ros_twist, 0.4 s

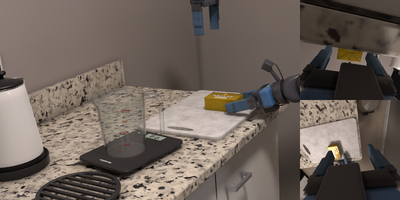R 682 -216 230, 0 0 -100, 0 -100 0, 94. L 536 -100 33, 96 1 -29, -1 100 0, 94. Camera -63 1184 483, 55 -78 -29, -83 -55 -10

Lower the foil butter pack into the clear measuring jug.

right_twist: {linear: {x: 0.000, y: 0.000, z: 0.000}, angular: {x: 0.00, y: 0.00, z: 0.00}}
right_gripper: {position: 0.094}
left_twist: {linear: {x: 0.001, y: 0.001, z: 0.000}, angular: {x: 0.00, y: 0.00, z: 0.00}}
left_gripper: {position: 0.044}
